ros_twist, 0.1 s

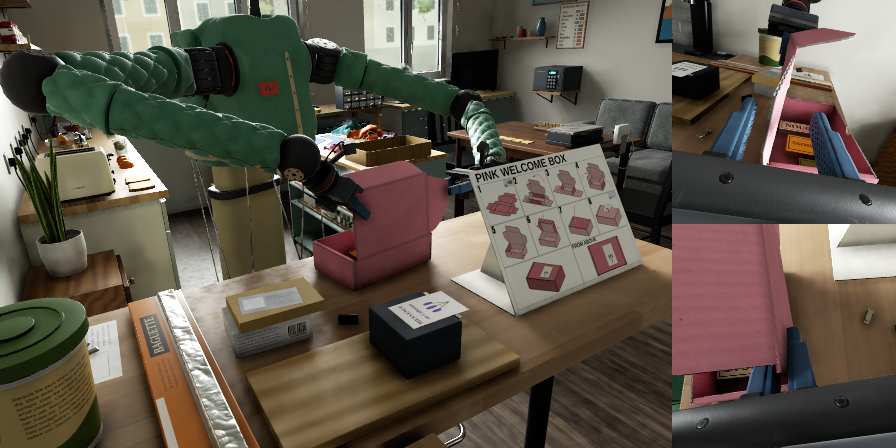R 730 -226 178, 11 70 -71, 99 -9 6, 8. L 761 27 177, -10 -100 0, -99 10 -7, 50. Base. Camera 1420 -914 526, -70 62 -36, 68 73 -5

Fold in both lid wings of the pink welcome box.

right_twist: {linear: {x: -0.002, y: 0.004, z: 0.002}, angular: {x: 0.00, y: 0.00, z: 0.00}}
right_gripper: {position: 0.007}
left_twist: {linear: {x: 0.131, y: 0.073, z: 0.031}, angular: {x: 0.00, y: 0.00, z: 0.00}}
left_gripper: {position: 0.050}
cmd_vel: {linear: {x: 0.000, y: -0.001}, angular: {z: -0.01}}
